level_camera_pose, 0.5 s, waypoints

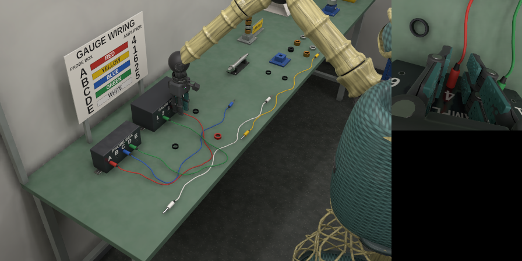R -69 1170 1502, 0 100 0, -56 0 -83, 25. Base. Camera 1226, 0 65 76, 100 0 0
R483792625500600500444500417025 B500500500

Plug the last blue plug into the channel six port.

R492778627490600503432496427025
